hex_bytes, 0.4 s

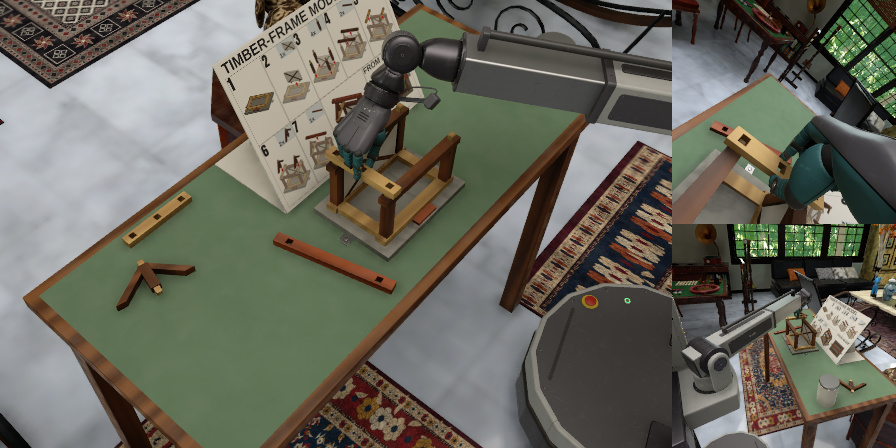R 53 1016 953, 0 100 1, -66 0 -75, 4, tips 15 29 122, 16 63 122, 7 33 70, -8 28 65, -17 31 57. Base. Camera 1188, 0 78 63, 100 0 0

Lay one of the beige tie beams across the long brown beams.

80B7FE8348157EC7FFFFF8238F076583671278A8008068127F680F7FC7F97FF811800800800
